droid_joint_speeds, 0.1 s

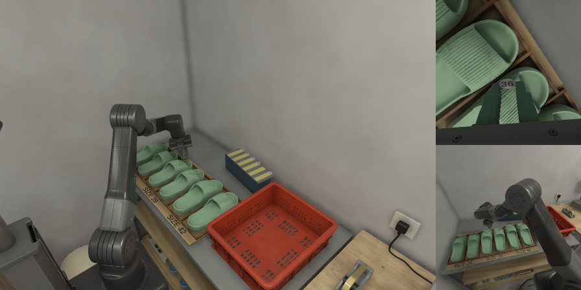R joints -44 50 65 -6 57 -12, 581 381 147, 16 4 -99, 84 -52 12, 18. Torso joints 486. Base. Camera -20 -688 1034, 51 65 -56, 78 -63 -3

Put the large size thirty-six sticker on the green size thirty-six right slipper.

[-0.23, 0.37, -0.71, 0.32, 1.05, 0.97, 0.85, 0.000, 0.000, 0.000, 0.00]
